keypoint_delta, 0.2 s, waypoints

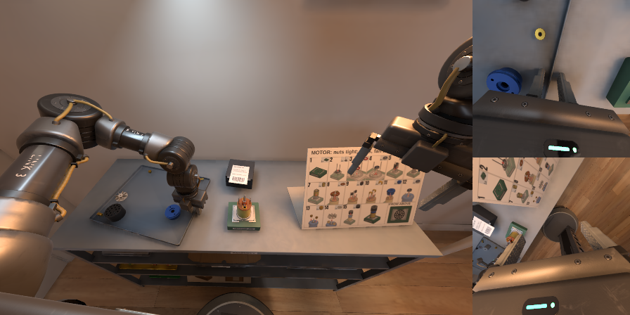R 299 250 195, 0 100 0, 70 0 -71, 110. L -162 572 317, 0 100 0, 97 0 -25, 26. Base. Camera 590, 0 67 74, 100 0 0

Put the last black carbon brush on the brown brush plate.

R500500500 L500500500500500500500500500
